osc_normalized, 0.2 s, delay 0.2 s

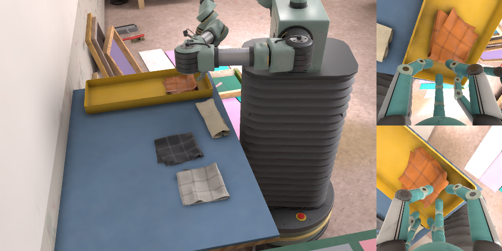R 442 -149 84, 30 8 -95, -88 -36 -31, 30, tips 0 -23 147, 20 12 147, -20 11 147. L 408 -62 87, 35 -14 -92, 88 -27 38, 30, tips 0 23 147, 20 -12 147, -20 -12 146. Base. Camera 268 1397 961, 11 -78 -62, -99 -9 -5

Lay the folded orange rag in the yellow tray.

[0.010, 0.002, 0.019, 0.000, 0.000, 0.000, 0.58, 0.000, 0.000, 0.000, 0.000, 0.000, 0.000, 0.000, 0.000, 0.000, 0.006, 0.008, 0.023, 0.000, 0.000, 0.000, 0.58, 0.000, 0.000, 0.000, 0.000, 0.000, 0.000, 0.000, 0.000, 0.000, 0.000, 0.000, 0.000]
